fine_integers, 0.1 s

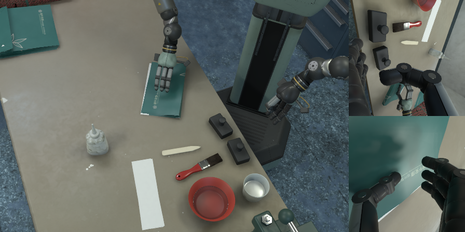R 341 -366 29, 66 11 -74, 73 12 67, 32, tips 0 -19 145, 23 31 147, 0 31 147, -23 31 147. L 461 63 230, 53 -48 -71, 52 -48 71, 33, tips 0 -22 106, 23 -73 147, 0 -73 147, -23 -74 147. Camera 1350 3 1425, -53 -16 -83, -36 93 5
34145,-36591,2916,16620,19547,7469,3235,0,-1864,14451,2303,3131,14652,0,3141,14689,-2303,3114,14684,46146,6267,22961,21888,9629,4072,3331,0,-2244,10615,2303,-7340,14676,0,-7345,14689,-2303,-7385,14652

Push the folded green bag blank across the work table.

31596,-39804,2833,17147,18955,7239,3324,0,-2023,14518,2303,3100,14647,0,3099,14716,-2303,3086,14681,46160,6257,22964,21889,9628,4076,3373,0,-2229,10622,2303,-7389,14607,0,-7385,14699,-2303,-7421,14638
